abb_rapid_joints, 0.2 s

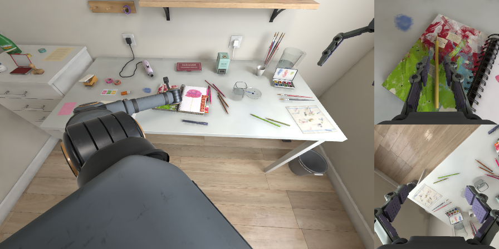R joints 111 -21 4 8 -114 23, 607 9 406, 0 0 -100, 0 100 0, 106. L joints -17 60 103 6 -77 -87, 427 606 34, 25 72 -64, 95 -32 0, 28. Torso joints 635. Camera 103 57 608, 39 43 -82, 74 -67 0
T_ROB_R: MoveAbsJ [110.8,-21.1,4.5,8.0,-113.8,23.0], vmax, fine, tool0;
T_ROB_R: g_MoveTo 106.0;
T_ROB_L: MoveAbsJ [-17.1,60.3,102.7,6.4,-77.4,-86.7], vmax, fine, tool0;
T_ROB_L: g_MoveTo 28.3;
Set_torso [634.5];

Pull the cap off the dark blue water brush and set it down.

T_ROB_R: MoveAbsJ [110.6,-21.0,5.4,7.9,-114.5,23.0], vmax, fine, tool0;
T_ROB_L: MoveAbsJ [-17.6,61.7,103.2,7.4,-77.5,-85.9], vmax, fine, tool0;
Set_torso [647.1];
